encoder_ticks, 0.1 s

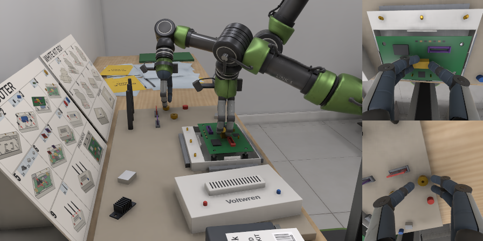R joints 19 21 82 40 -105 91, 576 -327 52, -1 -3 -100, -18 -98 3, 33, tips 0 -25 145, 12 24 147, -12 24 146. L joints -26 5 108 33 -96 118, 445 -7 77, 5 7 -100, -10 -99 -7, 22, tips 0 20 144, 12 -14 145, -12 -25 146. Torso joints 595. Base. Camera 643 804 435, -10 -92 -38, -99 11 -1
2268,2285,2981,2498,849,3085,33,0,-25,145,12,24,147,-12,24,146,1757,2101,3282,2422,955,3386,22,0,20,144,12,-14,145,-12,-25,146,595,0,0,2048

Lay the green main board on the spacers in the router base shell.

2268,2284,2970,2496,857,3077,33,0,-25,145,12,24,147,-12,24,146,1757,2098,3276,2422,964,3382,7,0,7,140,12,-15,145,-12,-6,139,595,0,0,2048
